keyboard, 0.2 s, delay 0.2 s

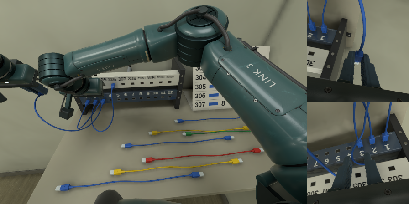R -217 285 387, -4 78 62, -100 -1 -6, 23. L -391 247 367, -4 85 53, -100 0 -7, 13. Base. Head -17 39. Camera 445, 0 63 78, 100 0 0

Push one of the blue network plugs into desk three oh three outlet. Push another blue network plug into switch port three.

R> d38 r5 s8 k2 e3 L> d38 f5 w7 x6
